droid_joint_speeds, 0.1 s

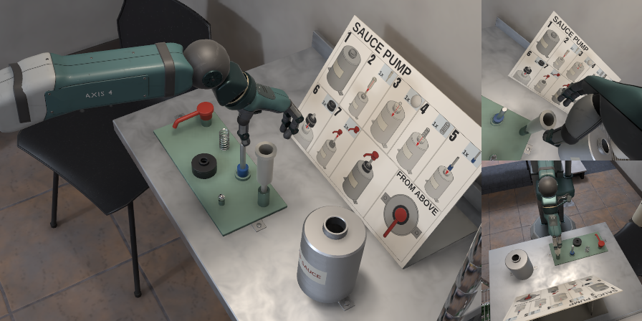R joints 1 24 72 47 0, 699 1 207, 0 0 -100, 100 -2 0, 61, tips 15 9 124, 24 85 125, 6 85 125. Torso joints 474. Camera 353 -771 1075, 24 62 -74, 94 -35 0

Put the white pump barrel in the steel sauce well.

[0.00, 0.01, 0.27, -0.28, 0.00, 0.47, 0.000, 0.000, 0.000, 0.000, 0.000, 0.000, 0.000, 0.000, 0.000, 0.000]
